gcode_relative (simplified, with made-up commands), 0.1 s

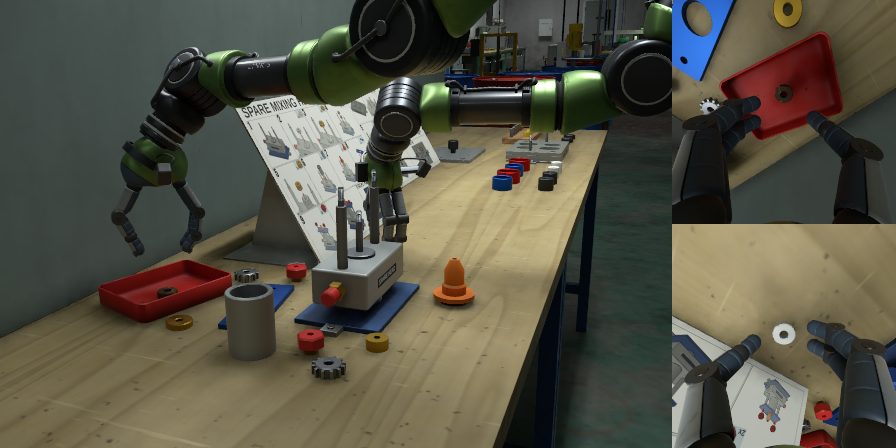R 593 -23 34, -1 0 -100, -87 49 1, 51, tips 0 -35 145, 12 33 147, -12 33 147. L 723 329 88, 0 0 -100, 50 87 0, 51, tips 0 34 145, 12 -34 147, -12 -33 147. Base. Camera -89 862 365, 64 -72 -26, -75 -66 -3

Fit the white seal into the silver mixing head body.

T1 G91 G1 X0.0 Y0.0 Z0.0 A0.0 B0.0 C0.0 S50.8
T2 G91 G1 X0.0 Y-0.3 Z2.6 A0.0 B0.0 C0.6 S50.9
